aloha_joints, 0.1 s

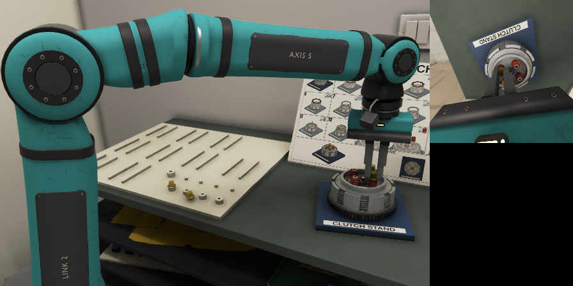R joints 52 2 97 0 81 -50, 443 -490 964, 0 0 -100, 4 100 0, 11. Camera -292 -443 1312, 86 35 -37, 35 -94 -6
[0.908, 0.044, 1.686, 0.001, 1.414, -0.871, 0.10]

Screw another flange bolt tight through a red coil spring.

[0.909, 0.044, 1.686, 0.003, 1.414, -0.183, 0.00]
